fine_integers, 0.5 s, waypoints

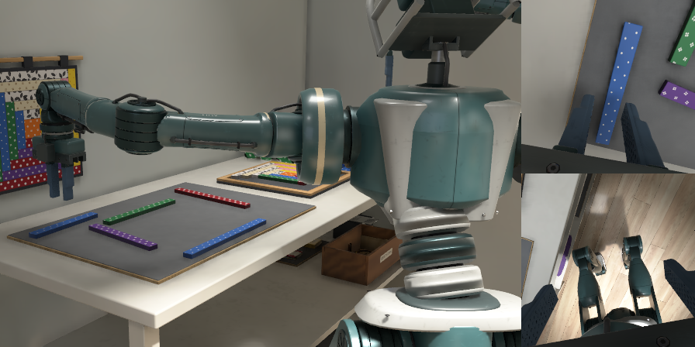R 349 -47 312, 0 0 -100, 0 -100 0, 110. L 196 742 81, 1 1 -100, -51 -86 -1, 30. Base. Camera -1075 347 419, 97 -2 -22, -2 -100 1
34938,-4700,31184,-31408,13,0,11000,19626,74229,8138,-30189,8352,-99,2976,0,0,0

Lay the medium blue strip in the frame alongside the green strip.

34938,-4692,31182,-31411,12,1,11000,18689,73590,2635,-30208,8220,-50,2976,2,-2,1
